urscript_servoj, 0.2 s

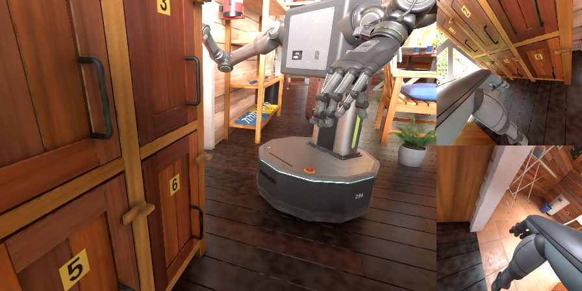R joints 24 63 123 58 -94 35, 567 -451 651, 0 0 -100, 100 0 0, 114, tips 18 -13 147, 25 124 148, 5 125 149, -15 125 145, -33 123 122. L joints -14 102 126 64 -44 49, 481 527 614, 0 0 -100, -100 0 0, 114, tips 18 13 147, 25 -124 148, 5 -124 149, -15 -125 145, -33 -123 122. Torso joints 332. Camera 939 916 737, -37 -87 -34, -92 39 0
servoj([0.4175, 1.1060, 2.1501, 1.0038, -1.6320, 0.6196]) # right
rq_move(0) # right
set_thumb([0.018, -0.013, 0.147]) # right
set_index([0.025, 0.124, 0.148]) # right
set_middle([0.005, 0.125, 0.149]) # right
set_ring([-0.015, 0.125, 0.145]) # right
set_little([-0.033, 0.123, 0.122]) # right
servoj([-0.2379, 1.7735, 2.1980, 1.1118, -0.7620, 0.8474]) # left
rq_move(0) # left
set_thumb([0.018, 0.013, 0.147]) # left
set_index([0.025, -0.124, 0.148]) # left
set_middle([0.005, -0.124, 0.149]) # left
set_ring([-0.015, -0.125, 0.145]) # left
set_little([-0.033, -0.123, 0.122]) # left
set_torso([0.332])

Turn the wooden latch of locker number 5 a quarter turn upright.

servoj([0.4159, 1.1050, 2.1486, 1.0029, -1.6313, 0.6179]) # right
servoj([-0.2268, 1.7554, 2.1977, 1.1131, -0.7803, 0.8355]) # left
set_torso([0.326])
